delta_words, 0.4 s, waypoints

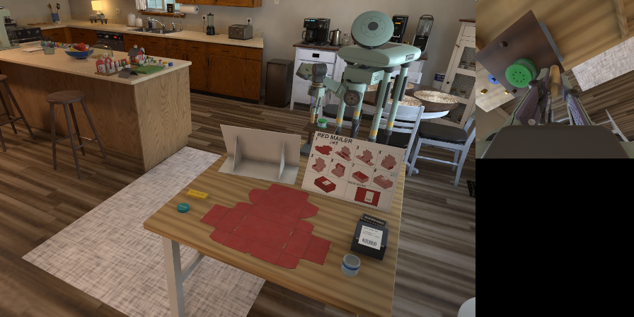R 472 678 1873, 0 100 0, -55 0 84, 20. Base. Camera 927, 1 48 88, 100 -2 0

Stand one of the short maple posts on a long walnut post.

R up 1 away 1 tipaway 0 open 14 B500500500
